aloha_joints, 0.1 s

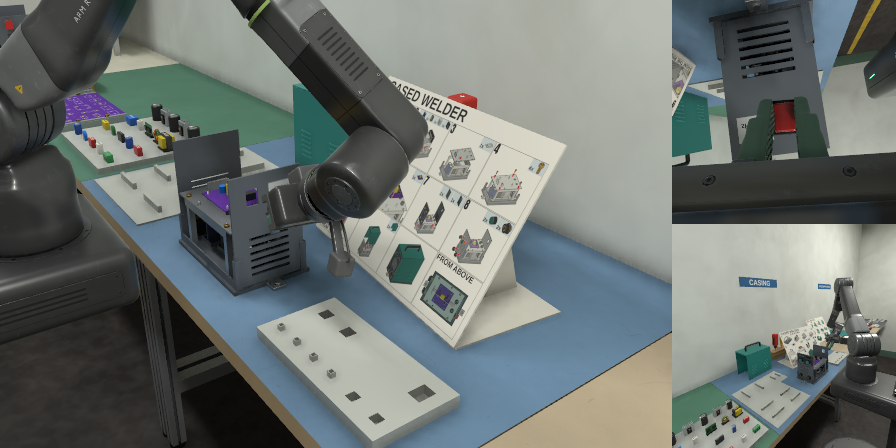R joints 50 52 84 33 91 -148, 345 -236 949, 2 82 -57, -100 7 7, 16. Torso joints 511. Base. Camera -54 -946 1339, 51 74 -44, 82 -57 0
[0.871, 0.910, 1.459, 0.576, 1.589, -2.580, 0.15, 0.511, 0.000, 0.000, 0.000]

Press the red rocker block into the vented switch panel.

[0.850, 0.908, 1.501, 0.605, 1.604, -2.667, 0.00, 0.511, 0.000, 0.000, 0.000]
